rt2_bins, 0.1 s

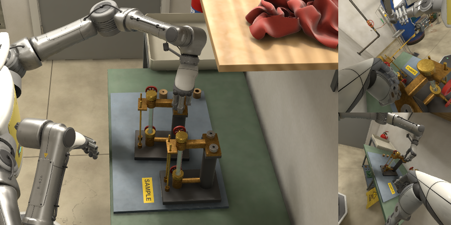R 313 -260 298, 0 0 -100, 79 61 0, 104, tips 9 -10 133, 25 112 135, 7 113 135, -11 113 131. L 670 0 254, 1 0 -100, 29 96 1, 17, tips 16 -31 133, 25 -61 133, 7 -67 135, -11 -45 63. Base. Camera 385 -1311 1472, 14 72 -68, 99 -14 5

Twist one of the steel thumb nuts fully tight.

0 128 128 128 128 128 128 0 128 128 128 128 128 128 128 128 128 128 128 128 131 128 128 128 128 128 230 128 138 130 128 125 129 129 121 132 128 129 129 128 128 128
